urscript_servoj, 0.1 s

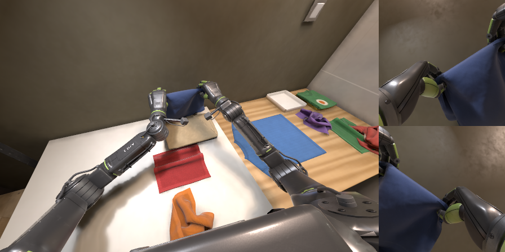R joints 28 33 -23 97 16 -16 24, 652 -194 1008, 80 26 -53, 50 17 85, 3, tips 17 43 122, 20 62 126, 4 60 126, -13 56 122, -28 57 109. L joints 45 14 -60 95 -39 -57 75, 632 -6 1011, 84 -9 -53, -53 5 -85, 2, tips 16 -44 122, 22 -62 126, 4 -61 126, -12 -55 122, -27 -56 109. Torso joints 415. Base. Head -12 48. Camera 100 -18 1382, 65 -14 -75, -22 -98 0
servoj([0.4915, 0.5693, -0.4095, 1.6946, 0.2796, -0.2791, 0.4125]) # right
rq_move(248) # right
set_thumb([0.017, 0.043, 0.122]) # right
set_index([0.020, 0.062, 0.126]) # right
set_middle([0.004, 0.060, 0.126]) # right
set_ring([-0.013, 0.056, 0.122]) # right
set_little([-0.028, 0.057, 0.109]) # right
servoj([0.7874, 0.2430, -1.0391, 1.6619, -0.6858, -0.9951, 1.3057]) # left
rq_move(249) # left
set_thumb([0.016, -0.044, 0.122]) # left
set_index([0.022, -0.062, 0.126]) # left
set_middle([0.004, -0.061, 0.126]) # left
set_ring([-0.012, -0.055, 0.122]) # left
set_little([-0.027, -0.056, 0.109]) # left
set_torso([0.415])
set_base([0.000, 0.000, 0.0000])
set_head([-0.2168, 0.8393])

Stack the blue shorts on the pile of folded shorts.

servoj([0.4656, 0.5669, -0.3997, 1.6990, 0.2710, -0.2630, 0.4103]) # right
rq_move(255) # right
set_thumb([0.018, 0.066, 0.111]) # right
set_index([0.020, 0.045, 0.120]) # right
set_middle([0.005, 0.052, 0.122]) # right
set_ring([-0.013, 0.054, 0.122]) # right
servoj([0.7670, 0.2428, -1.0438, 1.6628, -0.7122, -0.9929, 1.3204]) # left
rq_move(254) # left
set_thumb([0.018, -0.064, 0.112]) # left
set_index([0.020, -0.044, 0.119]) # left
set_middle([0.005, -0.051, 0.121]) # left
set_base([0.000, 0.000, -0.0002])
